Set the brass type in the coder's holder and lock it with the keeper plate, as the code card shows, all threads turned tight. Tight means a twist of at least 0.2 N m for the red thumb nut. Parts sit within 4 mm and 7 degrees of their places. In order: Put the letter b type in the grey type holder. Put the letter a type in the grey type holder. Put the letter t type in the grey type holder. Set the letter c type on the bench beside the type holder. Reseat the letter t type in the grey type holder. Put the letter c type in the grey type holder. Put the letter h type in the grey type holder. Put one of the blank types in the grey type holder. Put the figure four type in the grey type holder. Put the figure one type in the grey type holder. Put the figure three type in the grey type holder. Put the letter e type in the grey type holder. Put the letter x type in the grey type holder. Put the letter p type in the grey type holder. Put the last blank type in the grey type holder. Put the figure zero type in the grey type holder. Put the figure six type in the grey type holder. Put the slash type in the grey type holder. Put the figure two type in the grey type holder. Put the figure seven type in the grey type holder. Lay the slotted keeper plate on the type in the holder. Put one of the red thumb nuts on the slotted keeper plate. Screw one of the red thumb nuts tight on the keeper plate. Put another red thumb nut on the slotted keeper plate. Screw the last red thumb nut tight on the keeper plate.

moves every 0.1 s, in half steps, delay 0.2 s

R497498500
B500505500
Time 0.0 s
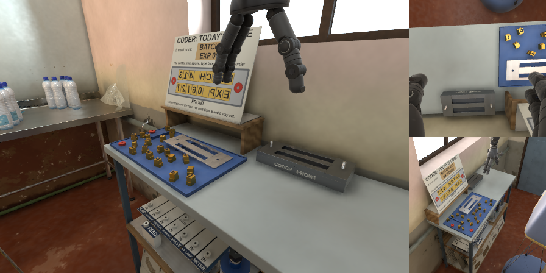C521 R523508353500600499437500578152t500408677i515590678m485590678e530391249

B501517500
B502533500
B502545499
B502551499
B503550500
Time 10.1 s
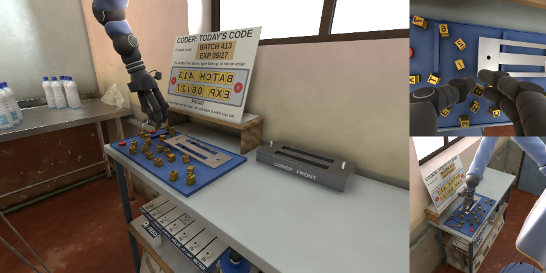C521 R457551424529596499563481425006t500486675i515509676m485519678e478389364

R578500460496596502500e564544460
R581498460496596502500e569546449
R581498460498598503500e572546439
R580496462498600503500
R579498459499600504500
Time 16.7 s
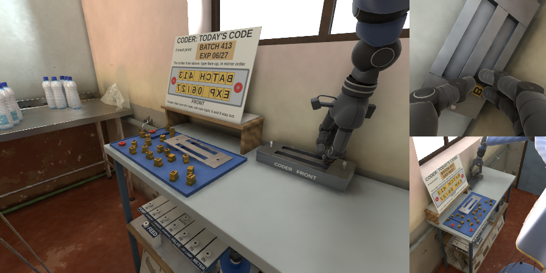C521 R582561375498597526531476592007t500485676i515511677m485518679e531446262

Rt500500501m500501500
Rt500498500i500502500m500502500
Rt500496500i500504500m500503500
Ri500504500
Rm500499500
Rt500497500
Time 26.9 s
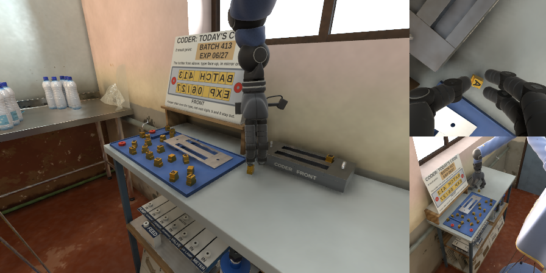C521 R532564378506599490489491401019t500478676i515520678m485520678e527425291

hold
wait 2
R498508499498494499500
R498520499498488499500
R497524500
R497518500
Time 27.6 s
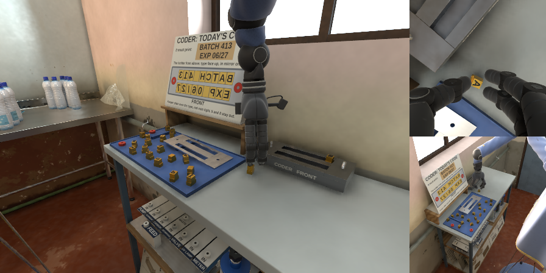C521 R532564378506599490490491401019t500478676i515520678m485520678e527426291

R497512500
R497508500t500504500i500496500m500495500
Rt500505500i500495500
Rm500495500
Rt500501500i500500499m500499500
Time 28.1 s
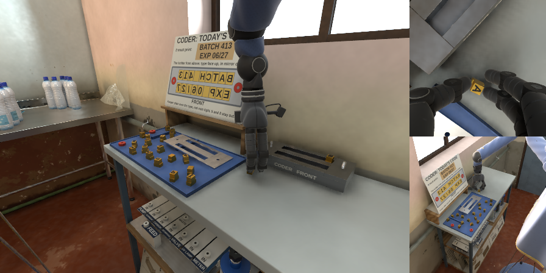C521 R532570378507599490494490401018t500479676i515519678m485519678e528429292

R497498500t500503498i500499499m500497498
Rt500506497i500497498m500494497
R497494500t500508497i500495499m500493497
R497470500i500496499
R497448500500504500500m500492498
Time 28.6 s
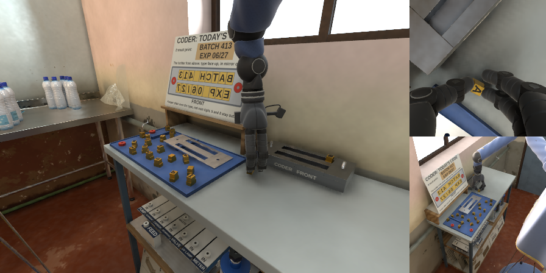C521 R532570378507599490494490401010t500483676i515514677m485516678e528429292

R502444501500524500500i500498499m500491497
R510452500499544502500e496490495
R522458501499560504500e499498494
R532462501498568506500e502506494
R542470501500576507500e505514494
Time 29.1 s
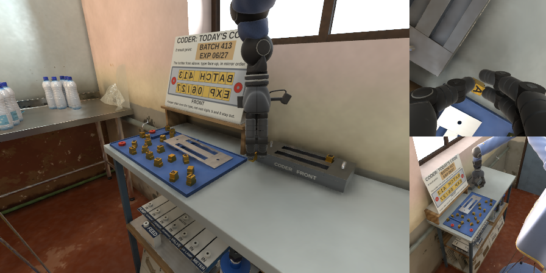C521 R534559378504599489473490404007t500484676i515511675m485517678e527425290

R547478500501580506500e509528491
R552486500501584506500e511534485
R552490500501588506500e511538481
R552494500504592505500e511542471
R552496500505594504500e510544463
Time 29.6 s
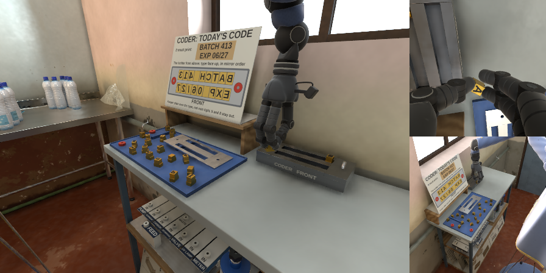C521 R545553378492599491421488440007t500484676i515510675m485517678e528428286

R551496498505596504500e509544457
R550496499506596502500e508546451
R547496500507596500500e506542448
R544496497507596500500e503540448
R541494498507594500500e501534451
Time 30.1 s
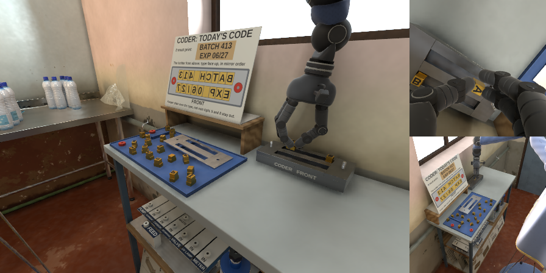C521 R560553378486599507406484530007t500484676i515510675m485517678e531438276

R537496500508592499500
R534496500507588497500
R532498501505584496500
R529500501505580496500e501520486
R522504501504576495500
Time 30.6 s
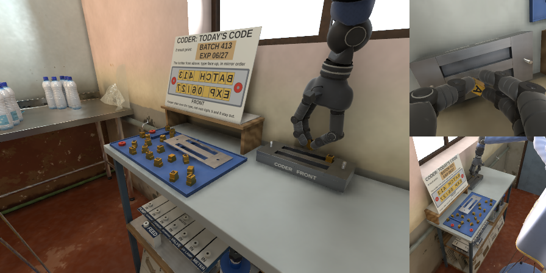C521 R571553378497598519453482586007t500484676i515510675m485517678e531447264

R516508502504570495500
R510512503504560495500
R504520501502540497500
R500522500500522497500
R497514500
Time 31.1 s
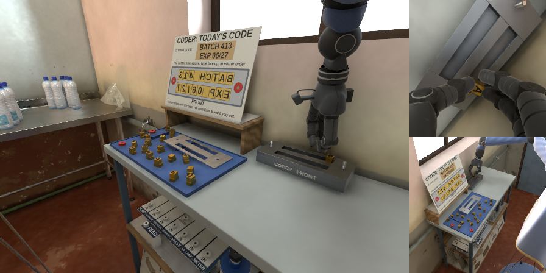C521 R578556379513597519516479597007t500484676i515510675m485517678e531451262

hold
hold
hold
hold
R501498498
R502502497503500500500
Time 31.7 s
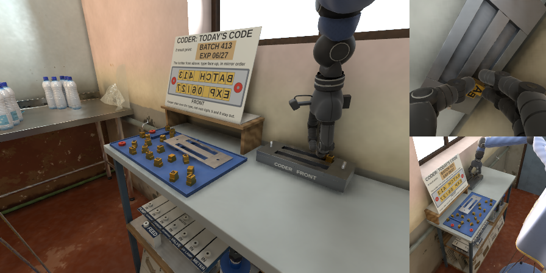C521 R578559379516597517525479595007t500484676i515510675m485517678e532453263

R500504497m500490496
R498504499e500500503
R497500500e501498506
R497498498499500502500
R497500498495500504500
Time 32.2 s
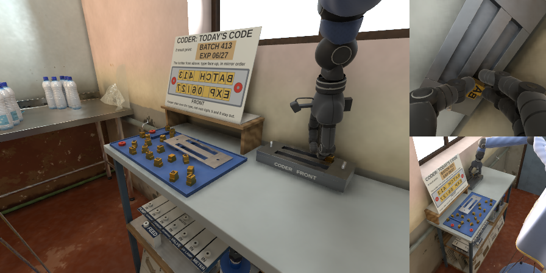C521 R579561378516597518525478594007t500484676i515510675m485517678e532454262

R500502500491502509500
R502504504489502512500
R502504504489502512500
R502502504490502507500
R502502501495504504500
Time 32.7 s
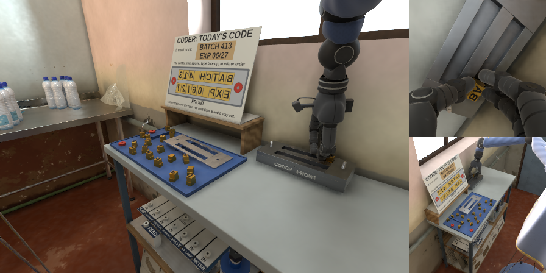C521 R579562378512598514526483595007t500484676i515510675m485517678e532453268

hold
hold
hold
Rt500502499m500495498
Rt500501500m500499500
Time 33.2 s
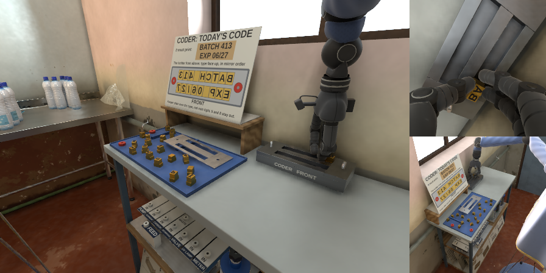C521 R579562378507599509529489595007t500485675i515510675m485517678e533453273

R497488500t500498500i500502500m500502500e500492507
R494466498m500501500e497466508
R468456489e494456488
R424462475
R389480476500496503500t500498501i500505502m500501500e491476454
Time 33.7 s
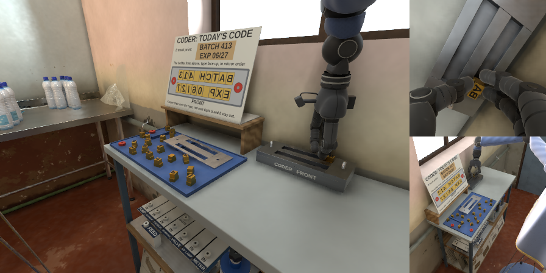C521 R579558378507599509529489595010t500483676i515512675m485518678e532450273

R374490497503486507500t500497501i500506502e493474473
R369494524503478510500t500497501i500506502e497486490
R370498536505474511500i500504501e501502506
R371500545507472515500e502506514
R373498549505468516500t500499500
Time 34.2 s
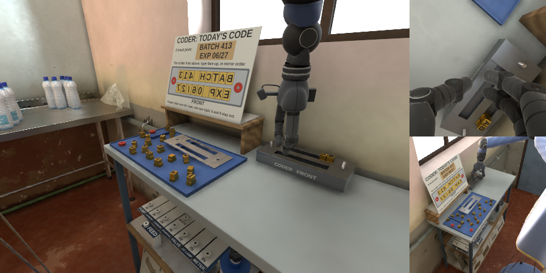C521 R549555377503599511519488598016t500480676i515518677m485519678e530442264

R372498550505466516500
R373498556507464517500e505510544
R376498556506462519500
R376498556503462520500
R373500556503462520500e503512574
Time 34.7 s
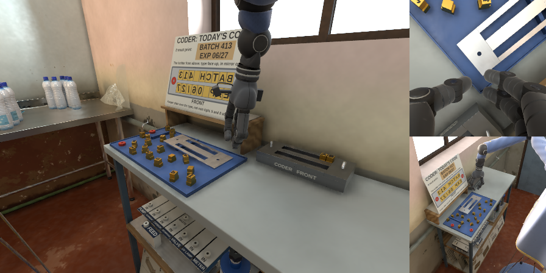C521 R519555389488598515494485599018t500479676i515519678m485519678e531442271

R373500556502460521500
R374498557500462520500
R376498558499464519500e497512596
R374498557499464519500e490510606
R374498557497466518500e486518611
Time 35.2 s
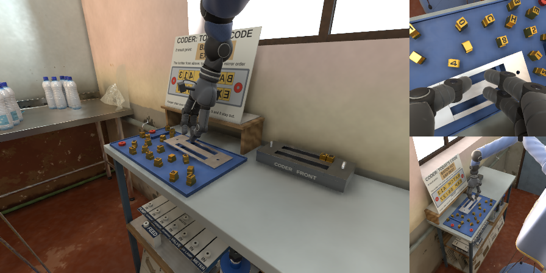C521 R486555402468594508464480591018t500479676i515519678m485519678e531444292

R375500560497468515500e483536616
R377502564498470513500e475534620
R386504568498476513500e465524620
R398504572497482510500e463518612
R430506573498490506500e461514598
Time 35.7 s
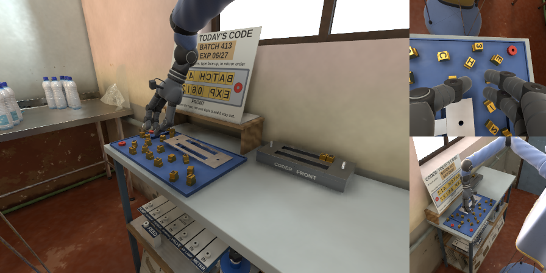C521 R453555417455589494441476577018t500479676i515519678m485519678e526449322

R472510573
R499518559
R507526535
R504522515503500500500
hold
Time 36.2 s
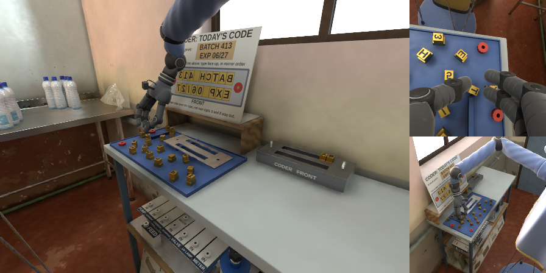C521 R439559436451586487436474572018t500479676i515519678m485519678e517451346

R496500502501500498500
hold
R497498500
R498504499
R495516496
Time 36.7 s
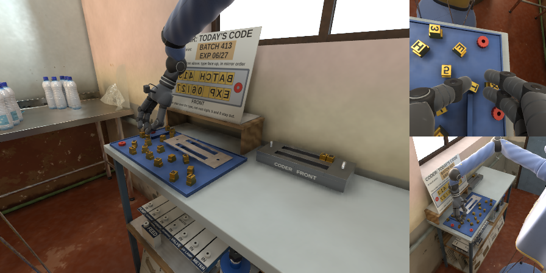C521 R440561438451586488436474572018t500479676i515519678m485519678e516453348

R495522496
R497522498
R498518499
R497512500
R497506500t500505500i500496500m500494499
